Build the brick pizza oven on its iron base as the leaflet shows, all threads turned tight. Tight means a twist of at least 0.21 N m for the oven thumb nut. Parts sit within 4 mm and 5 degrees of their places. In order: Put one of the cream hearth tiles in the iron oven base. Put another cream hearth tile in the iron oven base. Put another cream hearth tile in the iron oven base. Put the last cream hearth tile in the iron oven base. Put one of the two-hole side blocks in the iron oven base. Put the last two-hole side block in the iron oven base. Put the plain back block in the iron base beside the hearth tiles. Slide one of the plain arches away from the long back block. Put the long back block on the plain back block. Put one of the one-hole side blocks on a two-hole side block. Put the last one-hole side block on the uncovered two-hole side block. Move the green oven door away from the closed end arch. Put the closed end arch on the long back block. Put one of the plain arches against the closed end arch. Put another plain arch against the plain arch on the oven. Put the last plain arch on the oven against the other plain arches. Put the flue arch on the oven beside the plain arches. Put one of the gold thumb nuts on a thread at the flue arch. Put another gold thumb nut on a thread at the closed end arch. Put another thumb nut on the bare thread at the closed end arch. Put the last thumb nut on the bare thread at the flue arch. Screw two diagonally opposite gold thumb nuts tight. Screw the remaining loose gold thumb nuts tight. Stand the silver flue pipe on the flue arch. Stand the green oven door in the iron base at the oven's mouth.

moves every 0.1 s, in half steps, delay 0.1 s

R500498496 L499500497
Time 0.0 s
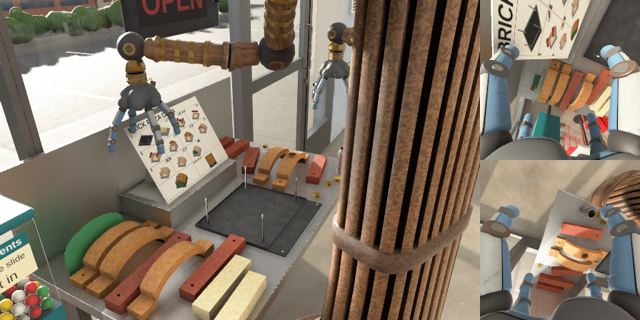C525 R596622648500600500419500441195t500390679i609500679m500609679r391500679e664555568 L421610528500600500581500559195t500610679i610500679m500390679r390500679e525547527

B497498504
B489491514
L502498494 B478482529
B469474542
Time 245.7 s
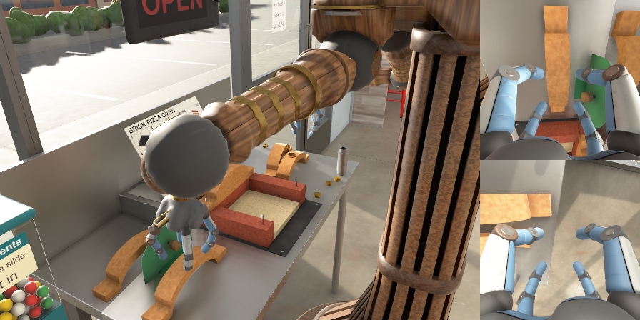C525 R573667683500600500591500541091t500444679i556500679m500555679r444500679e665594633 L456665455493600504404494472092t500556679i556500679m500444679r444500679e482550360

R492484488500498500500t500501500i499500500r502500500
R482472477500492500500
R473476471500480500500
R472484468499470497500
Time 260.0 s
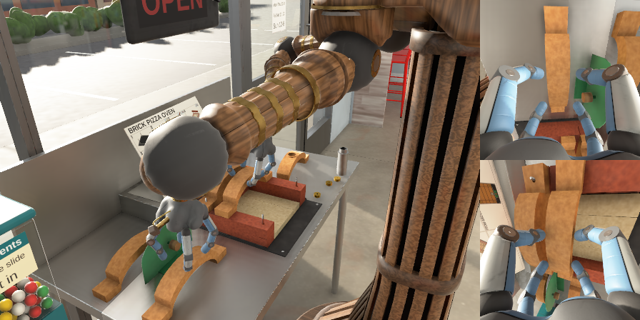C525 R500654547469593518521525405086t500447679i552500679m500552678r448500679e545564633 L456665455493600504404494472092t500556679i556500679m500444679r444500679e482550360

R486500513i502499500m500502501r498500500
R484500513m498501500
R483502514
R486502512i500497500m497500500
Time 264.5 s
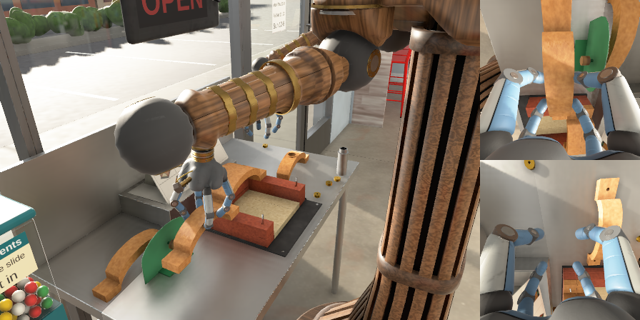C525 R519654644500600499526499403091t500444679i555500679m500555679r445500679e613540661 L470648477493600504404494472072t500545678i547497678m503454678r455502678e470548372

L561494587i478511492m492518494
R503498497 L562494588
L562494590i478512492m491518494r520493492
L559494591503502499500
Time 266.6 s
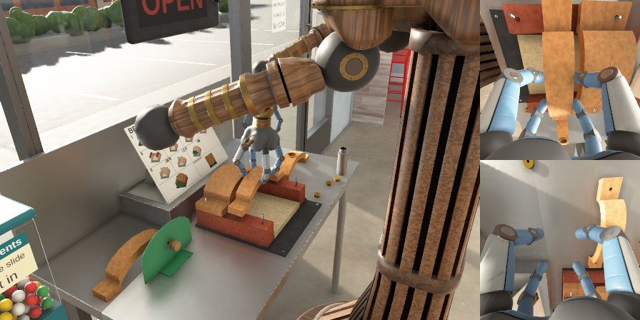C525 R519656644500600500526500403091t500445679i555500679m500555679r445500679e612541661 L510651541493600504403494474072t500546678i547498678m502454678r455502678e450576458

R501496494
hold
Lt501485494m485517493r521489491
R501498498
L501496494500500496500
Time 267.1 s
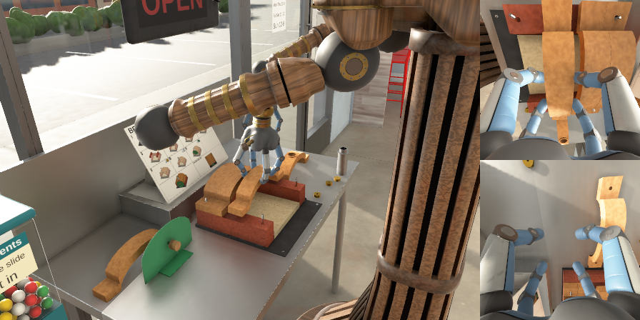C525 R519656643500600500526500403091t500445679i555500679m500555679r445500679e612541661 L510651541493600504403494474072t500546678i547498678m502454678r455502678e450576458

L502498490499502491500
L502502490499502491500
L502510494
L502514496t501485494r521488491
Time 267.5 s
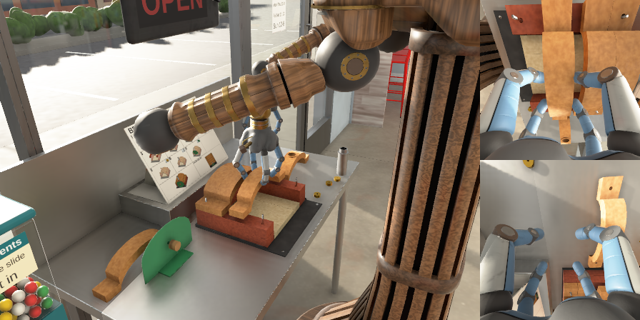C525 R519656643500600500526500403091t500445679i555500679m500555679r445500679e612541661 L511654540498600504403499475072t500546678i547498678m502454678r455502678e450578454

L502512496t501486495i479512492m489517494r521490492
L501512498t500493498i490504497m496508498r510496497
Lt500501500i500501500m499500500r500500501
Li501500500m499499500r499500500
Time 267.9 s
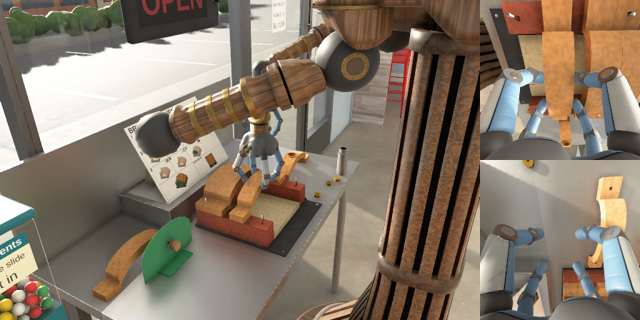C525 R519656644500600500526500403091t500445679i555500679m500555679r445500679e612541661 L511656540498600504403499475073t500546678i548497678m503454678r455502678e451579454

Lt500501500i501501500m499498500r498499500
Lt500502500i502501500m499498500r498499500
L502500496t500503500i503501500m498497500r496499500
Lt500507500i507503500m497493500r492498500
Lt500507500m497492500
Lt500504500i503502500m498495500
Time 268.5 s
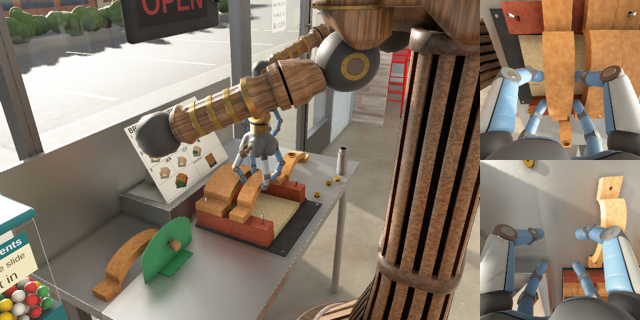C525 R519656644500600500526500403091t500445679i555500679m500555679r445500679e612541661 L511656540498600504403499475082t500551678i552498679m502449678r450502678e451579454

Lm499499500r498499500
Lm500500501
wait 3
L502496496502500505500
L504494495507500514500
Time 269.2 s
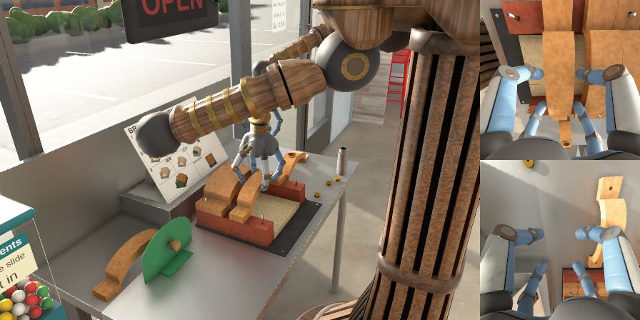C525 R519656644500600500526500403091t500445679i555500679m500555679r445500679e612541661 L511656540498600504403499475092t500555678i556500679m500444679r445500678e451579454

L506494496510500517500
L507492494509500519500
L505494493509498519500
L504494495509498519500
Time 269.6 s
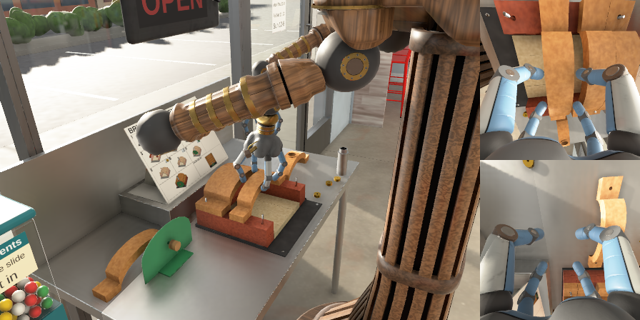C525 R519656644500600500526500403091t500445679i555500679m500555679r445500679e612541661 L511655540486599510404489475091t500555678i556500679m500444679r445500678e451578457

L504494495509500519500
L506494496511500520500
L499496497507498514500
L490498502
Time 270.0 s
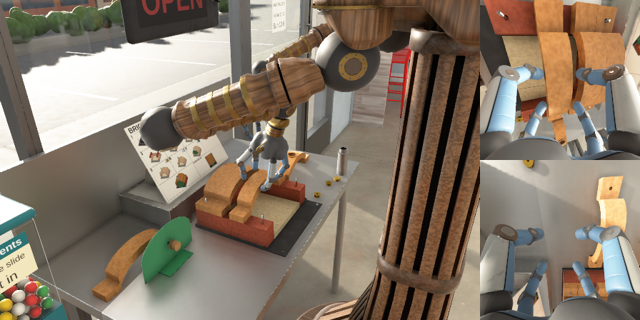C525 R519656644500600500526500403091t500445679i555500679m500555679r445500679e612541661 L511654540472594517407477473091t500555678i555500679m500444679r445500678e452579462

L484500506501500503500
L482500507i499501500
L479502508i498502500m498502499e494484498
L478502510e494484498
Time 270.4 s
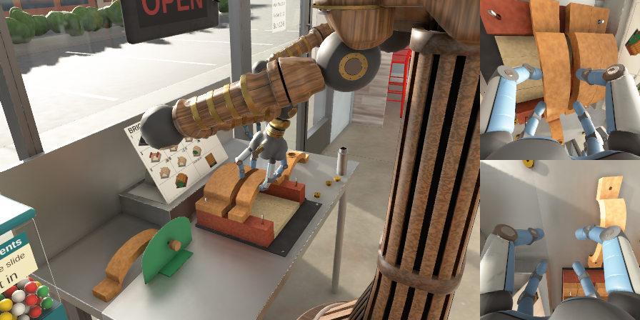C525 R519656643500600500526500403091t500445679i555500679m500555679r445500679e612541661 L509654541469593518407475472093t500555678i557498679m502443679r445500678e451578462

L483502508i498503501m497503500e497492497
Li497503500m496503500e499498497
Li497503500m496503500
Lm496503500
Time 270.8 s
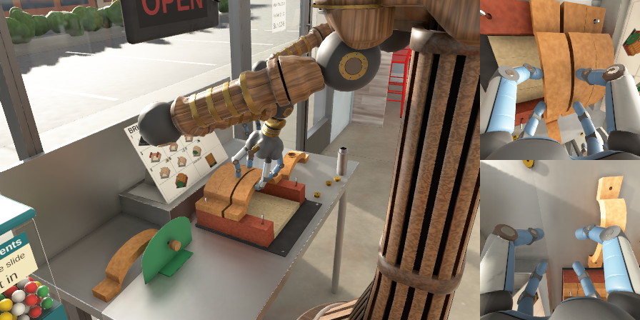C525 R519656644500600500526500403091t500445679i555500679m500555679r445500679e612541661 L506654543469594518407475472092t500555678i556499679m501444679r445500678e451576462

Lm497503500
L498498499i498502500
hold
L499498497500500500500
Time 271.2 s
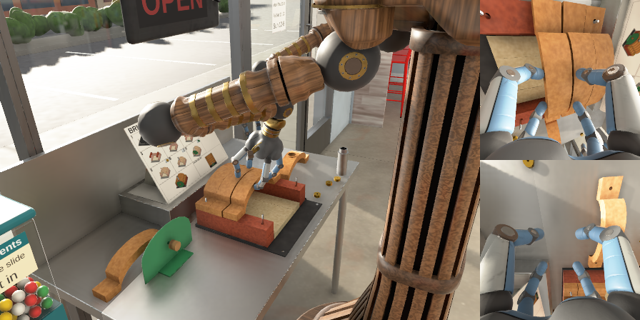C525 R519656644500600500526500403091t500445679i555500679m500555679r445500679e612541661 L506654543469593518407475472091t500555678i555500679m500445679r445500678e451576462

hold
L497498501
L495498502
L493500501
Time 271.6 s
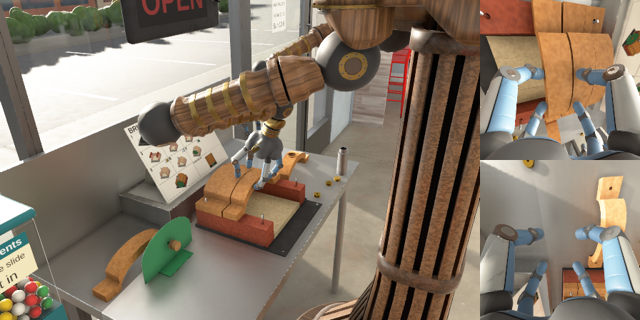C525 R519656644500600500526500403091t500445679i555500679m500555679r445500679e612541661 L506654543469593518407475472091t500555678i555500679m499445679r445500678e450576462

Li499502499
hold
hold
Li499501500m499502500
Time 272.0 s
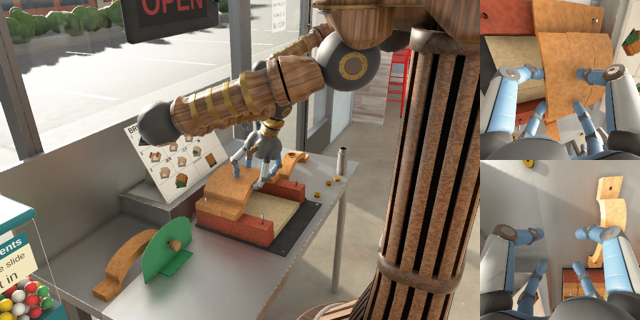C525 R519656644500600500526500403091t500445679i555500679m500555679r445500679e612541661 L505654543469593518407475472091t500555678i555500679m499445679r445500678e450575462

Rt500497501i507500502m500504501r494500501
Rt500486504i525500504m500518504r476500503
Rt500464504i558500497m500531503r441500497 Li499501500
Rt500454500i570500486m500544499r429500486
Rt500463496i556500481r444500481
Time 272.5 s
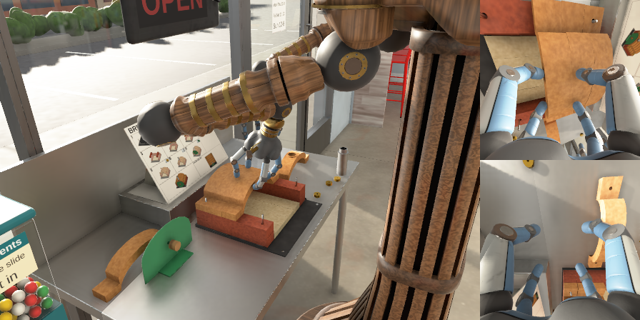C525 R519656644500600500526500403140t500418684i595500682m500578683r404500682e612541661 L505654543469593518407475472091t500555678i555500679m500445679r445500678e450575462

Ri530500484m500524496r471500485
Rt500494498i516500489r485500490
Rt500498499i511500491r490500493
Rr492500494
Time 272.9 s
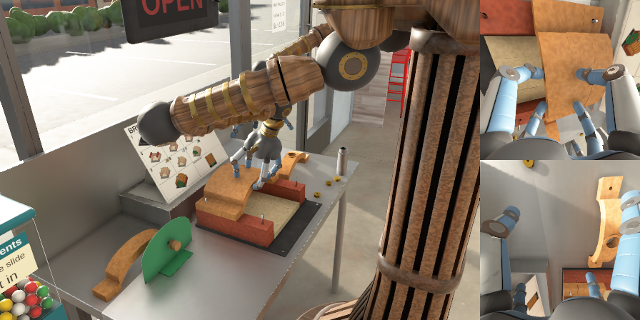C525 R519656644500600500526500403195t500391679i639500664m500608679r362500664e612541661 L505654543469593518407475472091t500555678i555500679m500445679r445500678e450575462

Rt500501500m500499500r496500496
R503492497499496502500t500509500m500494500 L502496496m499501499
R507484494501488503500t500513500m500489500 L507494494
R508482492504478506500t500511500m500489500 L508482492
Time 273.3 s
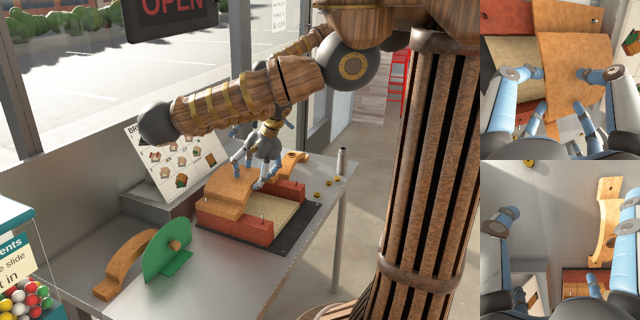C525 R519655644500600500527500404194t500394679i641500662m500607679r357500660e613541661 L505654543469593518407475472091t500555678i555500679m500445679r445500678e450575462

R508488491505472509500t500507500m500489500 L503464493i500499500
R510494491507468509500t500505500m500489500 L488450486501498498500m501499501
R510496491508468508500t500505500m500489500 L467442475501494498500
R511496490508468508500t500506500m500489500e513488499 L446452459502484494500
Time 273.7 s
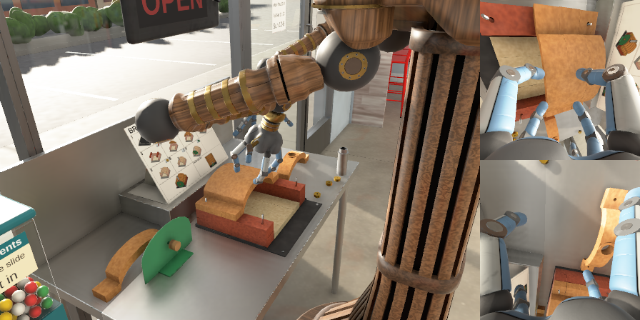C525 R521653643494600503546506411166t500406679i641500662m500592679r359500662e617538661 L505647542469593518407475472090t500555678i555500679m499446678r445500678e449572460

R510498491508468508500t500507500m500489500 L427468447503474488500
R508500492508468508500t500507500m500489500 L424484443504468486500
R508504491508468506500t500508500m500489500 L431496448504466486500
R509506495510468507500t500508500m500489500 L435502453504466486500
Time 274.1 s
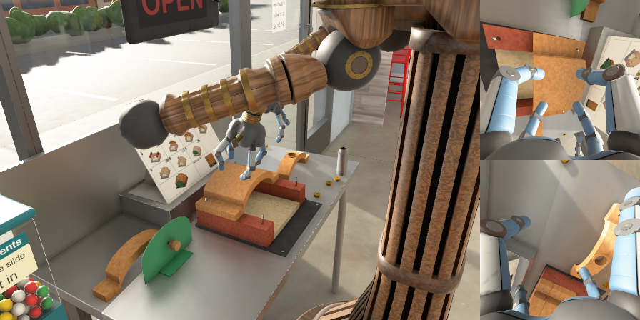C525 R523653641486599507568515428142t500416679i641500662m500577679r360500662e622536661 L489639530474596514414484452091t500555678i555500679m500445679r445500678e448568432

R508508497510468507500t500508500m500488500 L436502455504466486500
R508510497510468507500t500508500m500488500 L436502455503466488500
R505510493510470507500t500508500m500488500 L437504453503464488500
R504516495509478504500t500508500m500488500 L437504453500464489500
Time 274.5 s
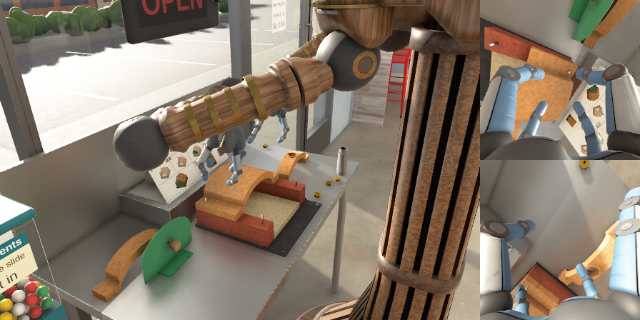C525 R524655641480597510582522447120t500425679i641500662m500565679r360500662e625535661 L476640522480597512426493433091t500555678i555500679m500445679r445500678e451570417

R503526497t500511500m500487500 L435504453500466489500
R502522496502498501500t500512500m500487500 L436504455500466489500e519500451
R502510496t500512500m500487500 L436504455500464489500
R503500499t500513500m500487500 L437502453498464490500
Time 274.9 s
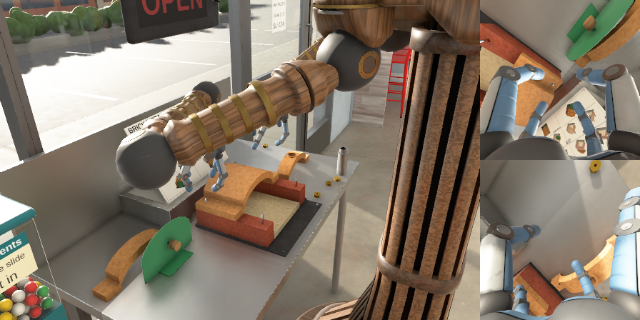C525 R524660640477597512586526456092t500438679i641500662m500550679r360500662e625538661 L462641511487599508446499416091t500555678i555500679m500445679r445500678e456571403

Rt500513500m500487500 L437502453498466490500
Rt500513500m500487500 L437504453498466490500
Rt500513499m500486499 L437504453498464490500
Rt500513499m500486499 L438504456497464492500
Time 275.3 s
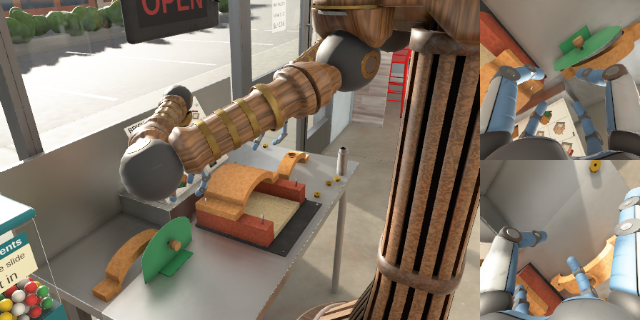C525 R524660640477597512586526456061t500454679i641500662m500534680r360500662e625539661 L448642501494600504471502404091t500555678i555500679m500445679r445500678e461573394

Rt500512500m500488499 L436502455495464491500e502492490
Rt500511501m500494500 L437504453494466493500
Rt500511500m500496500 L437508453494466493500
Rt500510500m500499500 L434518452494466493500
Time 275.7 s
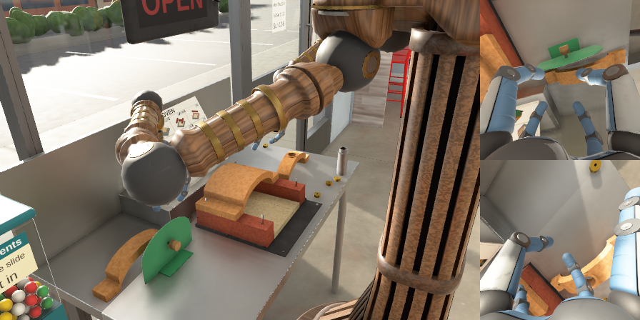C525 R524660640477597512586526456029t500472679i641500662m500520679r360500662e625539661 L432644490501600499502499400091t500555678i555500679m500445679r445500678e463572390

Rt500504497i504500496m500492496r496500496 L426530449494466493500
Rt500502500i505500495m500499500r494500495 L439550454495474496500
Rt500502499m500498499r494500495 L460574467496484498500e503524512
Rt500508497i503500497m500491495r497500498 L479576482
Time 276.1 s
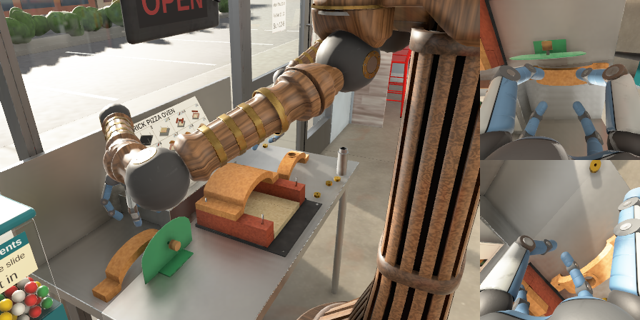C525 R524660640477597512586526456018t500478678i640500663m500516677r359500662e625539661 L419651481507600497523495403091t500555678i555500679m500445679r445500678e464575391

Rt500501501i506500495m500502501r498500498 L493560495
Rt500501500m500499500 L502536501499500502500
Rt500504498i503500498m500493497r503500502 L503514499
Rt500501500i503500497m500501500r499500499
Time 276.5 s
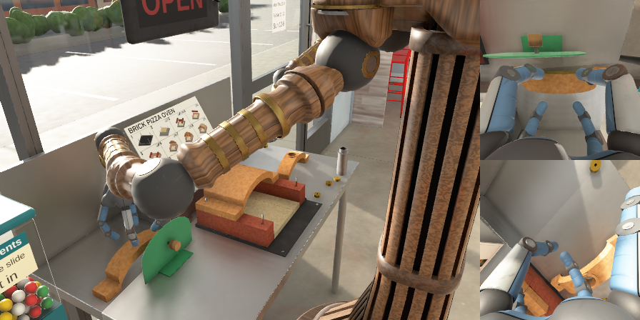C525 R524660640477597512586526456013t500482678i643500660m500515677r355500659e625539661 L416664478508600496526494404091t500555678i555500679m500445679r445500678e465580393

Rt500499502m500506503
hold
hold
L502498501
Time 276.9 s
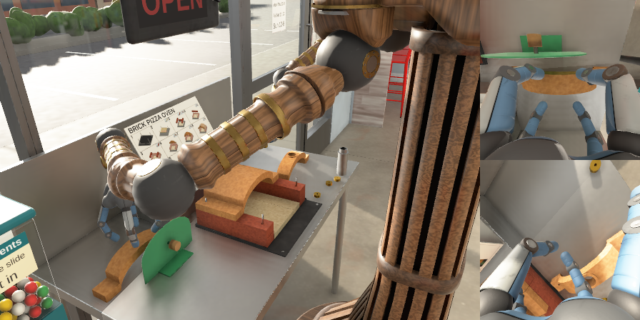C525 R524660640477597512586526456016t500482679i646500658m500517679r355500658e625539661 L416665478507600496526494404091t500555678i555500679m500445679r445500678e465581393

hold
L502496501
hold
hold
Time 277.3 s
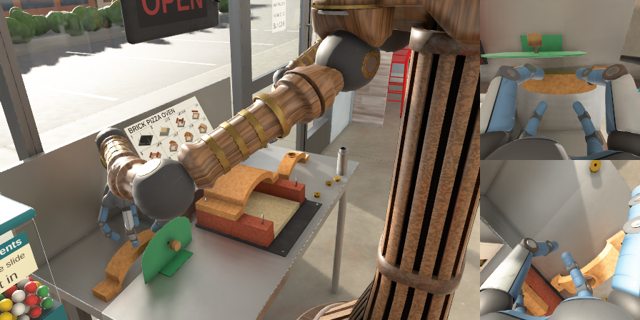C525 R524660640477597512586526456016t500482679i646500657m500518679r355500658e625539661 L416664479507600496526494404091t500555678i555500679m500445679r445500678e465581393

L503502499
L502516501
L502530501501500503500
L503532499
